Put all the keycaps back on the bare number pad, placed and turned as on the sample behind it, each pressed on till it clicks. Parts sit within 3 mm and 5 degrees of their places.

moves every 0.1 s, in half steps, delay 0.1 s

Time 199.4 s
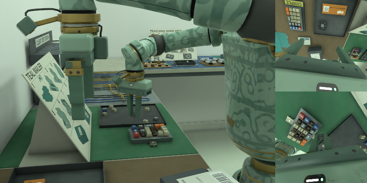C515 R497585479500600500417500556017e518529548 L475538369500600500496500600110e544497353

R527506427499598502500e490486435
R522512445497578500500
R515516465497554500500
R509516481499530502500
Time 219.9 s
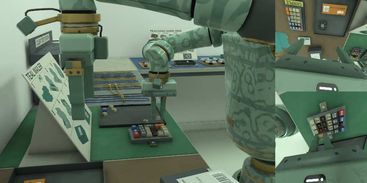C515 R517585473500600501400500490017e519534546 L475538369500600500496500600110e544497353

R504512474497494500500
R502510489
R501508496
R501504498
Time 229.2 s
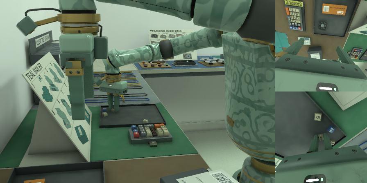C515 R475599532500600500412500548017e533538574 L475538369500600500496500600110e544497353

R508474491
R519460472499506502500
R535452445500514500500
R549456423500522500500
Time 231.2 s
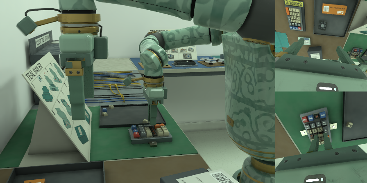C515 R512588472500600500486500599017e517527544 L475538369500600500496500600110e544497353

hold
R502500501500502500500
hold
hold
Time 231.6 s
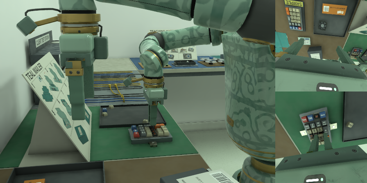C515 R512589472500600500486500599017e517527544 L475538369500600500496500600110e544497353

hold
R500506500
R498512499
R500514500
R500510500e504516501
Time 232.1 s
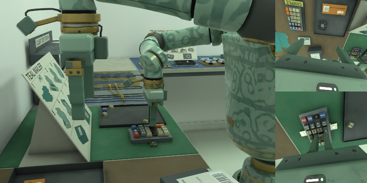C515 R512590472500600500487500599017e517528543 L475538369500600500496500600110e544497353

R502506501
hold
R500500500
hold
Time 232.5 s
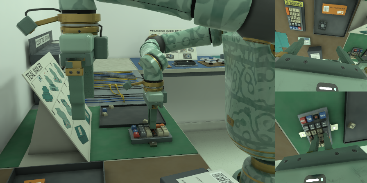C515 R512592472500600500487500599017e517530544 L475538369500600500496500600110e544497353

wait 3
R500500500500500500510
R500500500500500500503
R503496500
R503492500
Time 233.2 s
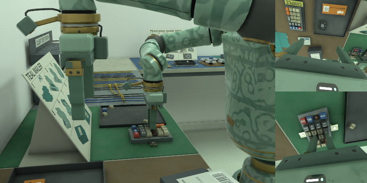C515 R512592472500600500487500599020e517530543 L475538369500600500496500600110e544497353

R502492501
hold
R500498500
hold
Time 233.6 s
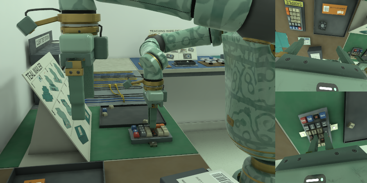C515 R512591472500600500487500599020e517530544 L475538369500600500496500600110e544497353

hold
R502498501500500500479
hold
hold
hold
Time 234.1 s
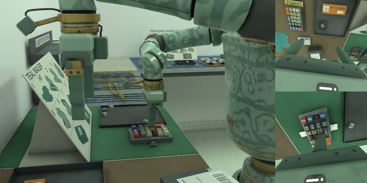C515 R512591472500600500487500599000e517529544 L475538369500600500496500600110e544497353

R501504498
R501510498
R502512501500502500500
R502510501500508500500
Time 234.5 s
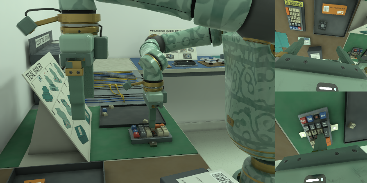C515 R512592472500600500487500599000e517530543 L475538369500600500496500600110e544497353

R502514501500508500500
R500520500
R500524500500502500500
hold
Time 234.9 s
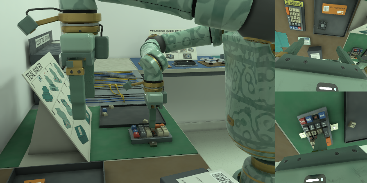C515 R512592472500600500490500600000e517530543 L475538369500600500496500600110e544497353

R500516500
R502506501
R502492501
R500478500
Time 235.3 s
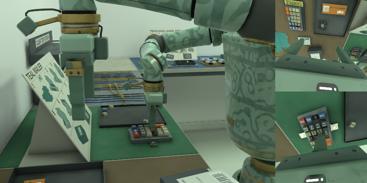C515 R512592472500600500491500600000e517530543 L475539369500600500496500600110e544497353

R500474500
hold
hold
hold
